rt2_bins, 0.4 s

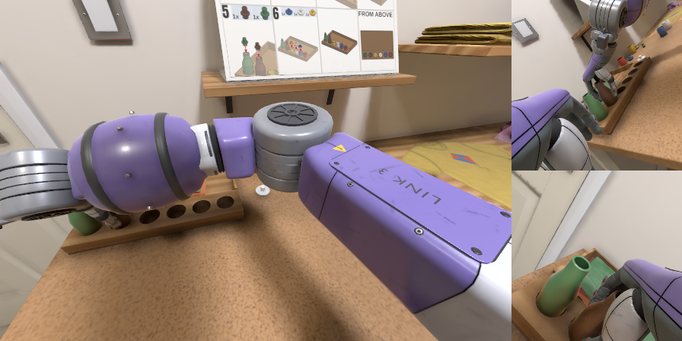R 563 193 59, 15 1 -99, 97 19 15, 34, tips 15 20 124, 24 69 125, 6 69 125, -10 43 56. L 414 389 98, 24 -24 -94, -66 67 -34, 51, tips 15 -14 124, 21 -80 125, 4 -80 125, -13 -81 122. Base. Head -17 36. Camera 214 -26 371, 77 -24 -59, -29 -96 0

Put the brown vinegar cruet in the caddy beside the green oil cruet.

0 128 128 128 128 128 128 155 126 109 132 129 137 130 128 136 131 128 128 128 128 128 128 128 128 128 119 128 128 128 128 128 128 128 128 128 128 128 128 128 128 128 128 128
